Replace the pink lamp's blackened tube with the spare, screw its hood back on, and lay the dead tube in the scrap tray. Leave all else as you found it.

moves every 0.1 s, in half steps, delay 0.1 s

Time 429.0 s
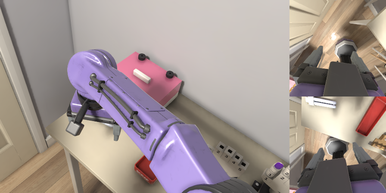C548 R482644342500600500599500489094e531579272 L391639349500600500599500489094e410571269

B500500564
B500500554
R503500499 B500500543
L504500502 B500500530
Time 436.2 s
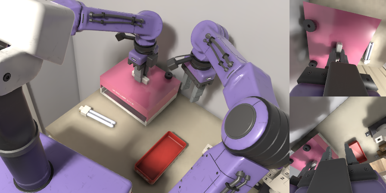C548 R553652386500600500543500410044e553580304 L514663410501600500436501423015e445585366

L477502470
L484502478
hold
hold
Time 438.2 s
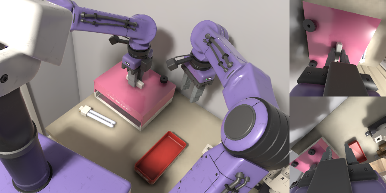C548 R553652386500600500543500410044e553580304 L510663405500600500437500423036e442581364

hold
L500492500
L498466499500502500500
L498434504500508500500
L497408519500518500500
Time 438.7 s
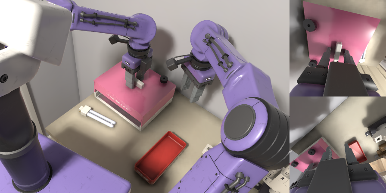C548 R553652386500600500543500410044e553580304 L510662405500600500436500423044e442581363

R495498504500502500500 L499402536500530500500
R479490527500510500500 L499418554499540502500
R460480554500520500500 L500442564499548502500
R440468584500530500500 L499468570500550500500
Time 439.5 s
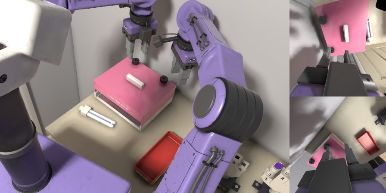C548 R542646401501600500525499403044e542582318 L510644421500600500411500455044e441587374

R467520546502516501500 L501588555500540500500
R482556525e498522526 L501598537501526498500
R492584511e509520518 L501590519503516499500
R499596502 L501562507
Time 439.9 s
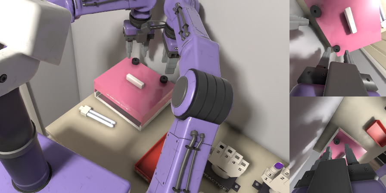C548 R536647410500600500514500401044e536587326 L510655430500600499403500477044e443595381

R500588500 L501532503
R501560498 L500512500500500500500
R498534499
hold
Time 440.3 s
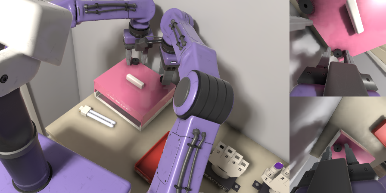C548 R535661410500600500513500401044e537590328 L510663431500600500402500480044e443597382

L500500500
hold
hold
hold
R500500500500454500473 L500500500500452500473
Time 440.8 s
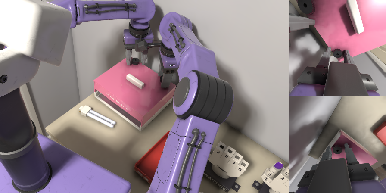C548 R535663410500600500513500401044e537590328 L510663431500600500402500480044e443597382

R500500500500406500500 L500500500500406500500
R500500500500366500500e546520499 L500500500500366500500
R501500498500350500500 L501500498500350500500
R500500500500344500500 L500500500500346500500
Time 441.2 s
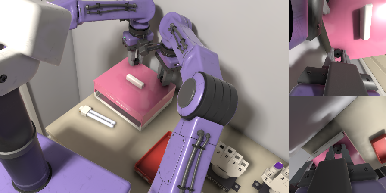C548 R535663410500600500549500413025e541591328 L510663431500600500417500445026e445596380

R500500500500344500500e549532501 L500500500500344500500
R500500500500344500500 L500500500500344500500
R500500500500344500500 L502500501500342500500
R499500502500344500500e541538504 L502498501500342500500e518498482
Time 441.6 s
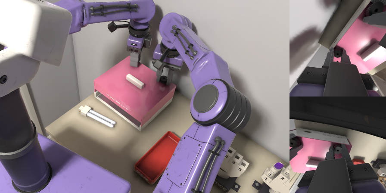C548 R535663410500600500598500480025e548596328 L510663431500600500486500401026e448594376

R499500502500344500500 L502498501500344500500e508500493
R499500502500344500500 L502498501500344500500e502500501
R499500502500344500500 L501498503500344500500e502500501
R497500501499344502500 L501498503500344500500e499502502
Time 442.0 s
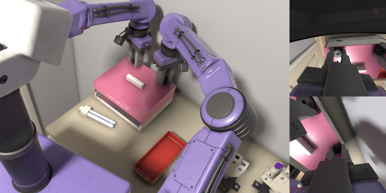C548 R536663410500600500580500561025e555602329 L510663431500600500566500425026e450594374

R497500501499352502500 L501500503500350500500e502502501
R497500501499390502500 L501500503500390500500
hold
R498500499500474500500
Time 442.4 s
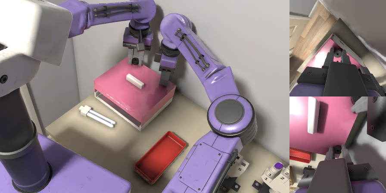C548 R536663410500600500512500599025e559608330 L510663431500600500600500495026e450594374

hold
hold
hold
L500500500500500500500
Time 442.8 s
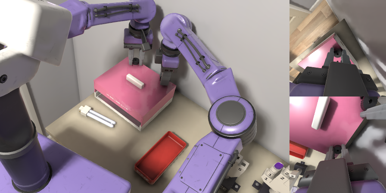C548 R536663410500600500500500600025e559609330 L510663431500600500600500506026e451594373

hold
hold
hold
L500500500500500500500
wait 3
R498500499500548500512 L499500502500548500511
R498500499500596500500 L499500502500596500500
R498500499500636500500e478464495 L499500502500636500500
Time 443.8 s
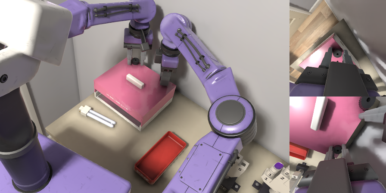C548 R535663410500600500511500599037e559608330 L510663431500600500600500496037e450594373

R497500501500650500500 L499498502500650500500
R500500500500654500500 L499498502500654500500
R500500500500656500500e467462494 L500500500500656500500
R502498501500658500500 L500500500501656498500
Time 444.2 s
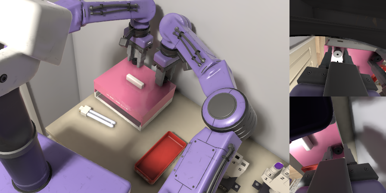C548 R535663410500600500579500561037e555602329 L510663431500600500566500425037e447595377

R500498500500658500500 L500500500501656498500
R502498501500656500500e462468496 L500500500500656500500
R500498500500656500500 L500500500500658500500
R500498500500656500500 L500500500500656500500
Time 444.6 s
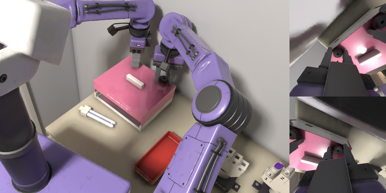C548 R535663410500600500598500479037e549596328 L510663431500600500487500401037e443596382

R500500500500656500500e456474497 L500500500500656500500
R500498500501656498500 L500500500500656500500
R500498500501648498500 L500498500501648498500
R500500500500608500500 L500498500501608498500
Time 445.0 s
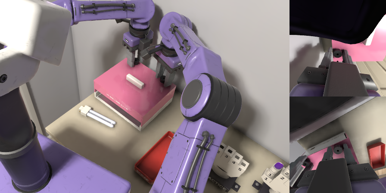C548 R535663410500600500549500413037e542592328 L510663431500600500416500445037e440600386

R500500500500562500500 L500500500501562498500
hold
L501500498500508500500
L500500500
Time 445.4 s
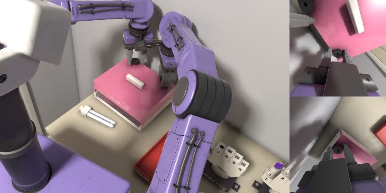C548 R535663410500600500513500401037e537590329 L510663431500600500402500480037e438601388

hold
hold
R500500500500452500480 L500500500500452500480e505496496
R501500498500404500500 L500500500500404500500
R501500498500366500500e549520497 L500498500500366500500
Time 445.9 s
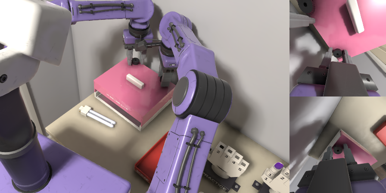C548 R535663410500600500517500402037e537590329 L510663431500600500403500476026e438601388

R503500499500350500500 L501498498500350500500
R502500501500346500500 L501498498500346500500
R502500501499344502500 L501498498499344502500
R500500500499344502500e548534503 L500498500499344502500
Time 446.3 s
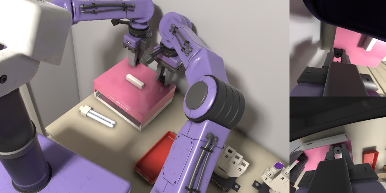C548 R535663410501600500581500441026e545593328 L510663431501600500446500416026e441598385

R500500500499344502500 L502498501500344500500
R500500500500344500500 L502498501500344500500
R500500500500344500500e539538503 L502498501500342500500
R500500500499344502500 L502498501500342500500
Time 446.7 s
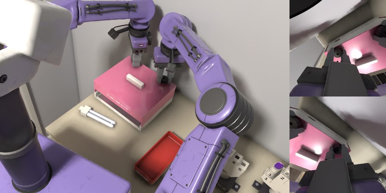C548 R535663410500600500597500522026e551598329 L510663431500600500529500404026e445595380

R500500500499344502500 L502498501500342500500
R500500500499344502500e531542505 L502498501500344500500
R498500499499352502500 L502498501500352500500
R498500499499392502500 L501498503500392500500
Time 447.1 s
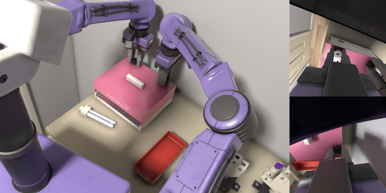C548 R536663410500600500547500588026e557604329 L510663431500600500591500459026e449594375

R498500499499438502500 L501498503502438501500
hold
hold
hold
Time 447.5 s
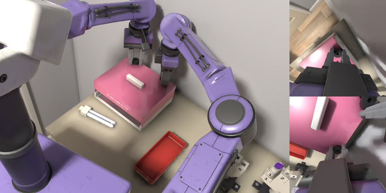C548 R536663410500600500502500600026e559608330 L510663431500600499600500505025e451594373

hold
L500500500500500500500
hold
R498500499500500500500
hold
L500500500500500500500
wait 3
R498500499500548500511 L500500500502550501511e482500518
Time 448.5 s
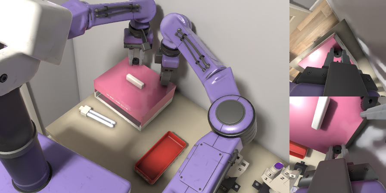C548 R536663410500600500501500600025e559608330 L510663431500600499600500507025e451594373

R498500499500596500500 L499500502502596501500
R498500499500636500500 L499500502501636498500
R500498500500650500500e473462495 L499498502500650500500
R500498500500654500500 L500498500500654500500
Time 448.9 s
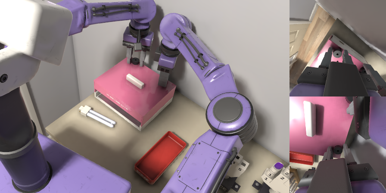C548 R535663410500600500538500592037e557605329 L510663431500600500595500469036e448594376

R500498500500656500500 L500498500500656500500
R502500501500656500500 L500500500500656500500
R500500500500658500500e463466497 L500500500500656500500
R500498500500656500500 L500500500500656500500
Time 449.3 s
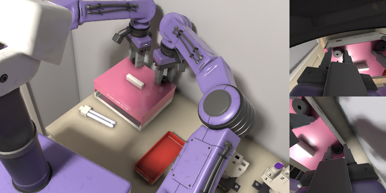C548 R535663410500600500595500533037e552598329 L510663431500600500539500408036e444596380

R501498498500656500500 L500500500500656500500
R503498499500656500500 L500500500500656500500
R500500500500656500500e455474499 L500500500500656500500
R500500500500656500500 L498500499500656500500
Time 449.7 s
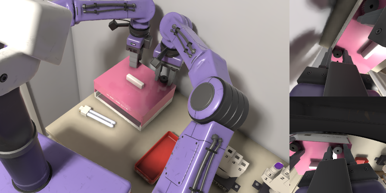C548 R535663410500600500586500450037e545593328 L510663431500600500456500410036e441598385

R500500500500648500500 L500500500500648500500
R502498501501610498500 L500500500500610500500
hold
hold
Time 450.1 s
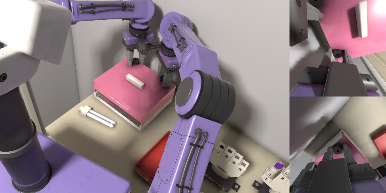C548 R535663410500600500524500403036e538590328 L510663431500600500405500469036e438601389

hold
hold
hold
R498500499500452500480 L500498500500452500480
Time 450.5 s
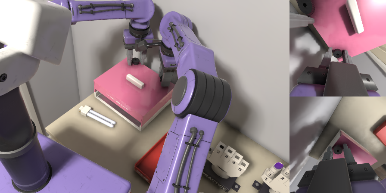C548 R536663410501600500513500401036e536589329 L510663431500600500402500480036e438602389

R498500499500404500500e538514497 L500498500500406500500
R500500500499366502500 L500498500500366500500
R501500498499350502500 L501498498500350500500
R501500498499346502500 L501498498500344500500
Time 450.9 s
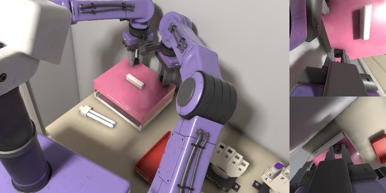C548 R535663410501600500549500413025e540591328 L510663431500600500417500445025e439600387

R501500498500344500500e550530499 L501498498500344500500
R501500498500344500500 L500498500500344500500
R501500498500344500500 L500498500500344500500
R500500500500344500500 L500498500500344500500
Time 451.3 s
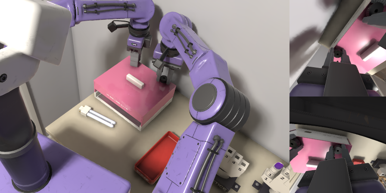C548 R535663410500600500598500480025e548595328 L510663431500600500486500401025e442597382

R500500500500344500500e541538504 L500498500500344500500
R501500498500344500500 L500498500500344500500
R501500498499344502500 L500498500500344500500
R501500498500344500500e533544506 L500498500500342500500
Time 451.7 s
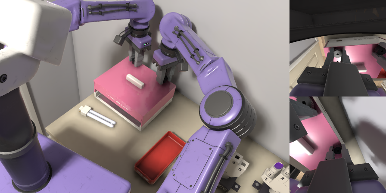C548 R535663410500600500580500561025e554601329 L510663431500600500566500425025e446594377

R501500498500352500500 L500498500500350500500
R501500498500390500500 L500498500500390500500
hold
hold
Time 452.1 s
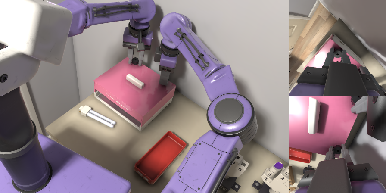C548 R535663410500600500512500599025e559607329 L510663431500600500600500496025e450594373

hold
hold
hold
R501500498500548500512 L500498500500546500512
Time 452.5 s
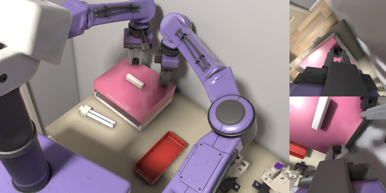C548 R535663410500600500501500600025e559608330 L510663431500600500600500506025e451594373

R501500498500596500500e486476497 L500498500500594500500
R501500498500636500500 L500500500499634502500
R497500501500652500500 L500500500500650500500e472506532
R499500502500656500500 L500500500500654500500
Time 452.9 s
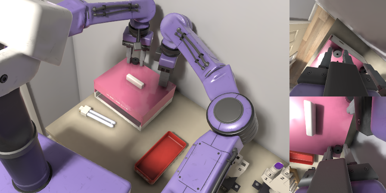C548 R536663410500600500538500593037e557605329 L510663431500600500595500469037e449594375

R500500500500656500500e468464497 L500500500500656500500
R500498500500656500500 L500500500502656501500
R500498500500656500500 L500500500500656500500
R500498500500656500500 L500500500500656500500
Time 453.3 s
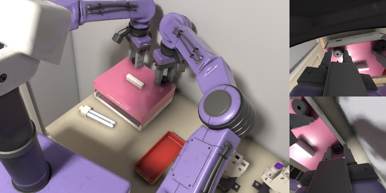C548 R535663410500600500595500532037e552599328 L510663431500600500539500408037e445595380

R500498500500656500500e458468498 L500498500500656500500
R500500500502656501500 L500500500500656500500
R502500501502656501500 L500500500501656498500
R503500499500656500500 L500500500500656500500
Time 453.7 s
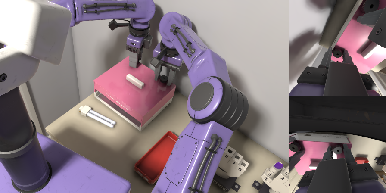C548 R535663410500600500586500450037e545593328 L510663431500600500456500410037e441598384

R500498500500648500500e454482501 L500500500500650500500e478526529
R500498500500608500500 L500498500500610500500
R500500500500562500500 L500500500
hold
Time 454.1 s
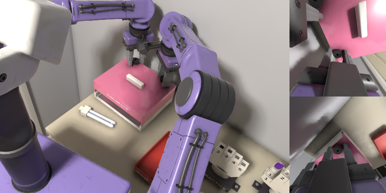C548 R535663410500600500524500403037e538590328 L510663431500600500405500469037e438601388

R500500500500508500500
R500498500
hold
hold
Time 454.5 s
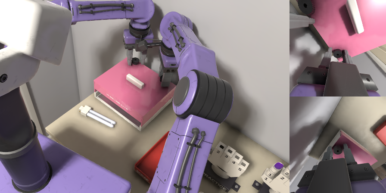C548 R535663410500600500513500401037e537590328 L510663431500600500402500480037e438602389

R500500500500452500480 L500498500500452500480
R500500500500404500500 L500498500500406500500
R500500500500364500500 L500498500500366500500
R501500498500350500500e551522498 L500498500500350500500
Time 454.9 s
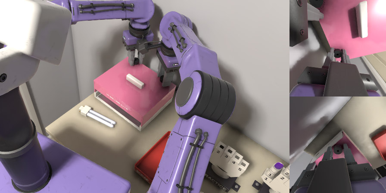C548 R535663410500600500541500409037e539590328 L510663431500600500412500453026e438601388

R501500498500346500500 L500498500500346500500
R500500500500346500500 L500498500500344500500
R500500500500344500500e547532500 L500498500500344500500
R500500500500344500500 L500498500500344500500
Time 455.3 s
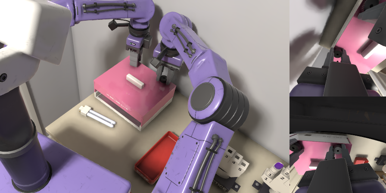C548 R535663410500600500595500469026e546594328 L510663431500600500476500403026e442597384

R500500500500344500500 L500498500500344500500
R500500500500344500500e539540503 L500498500500344500500
R500500500499344502500 L500498500499344502500
R500500500499344502500 L500498500499344502500
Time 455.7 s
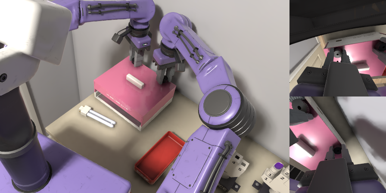C548 R535663410500600500586500552026e553599329 L510663431500600500558500418026e446595379

R500500500500344500500e531542505 L500498500500344500500
R500500500500352500500 L500498500500350500500
R500500500500392500500 L500498500500390500500
R500500500500438500500
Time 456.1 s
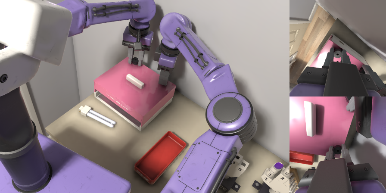C548 R535663410500600500519500598026e558606329 L510663431500600500599500488026e450594374

hold
L500498500500492500500
hold
hold
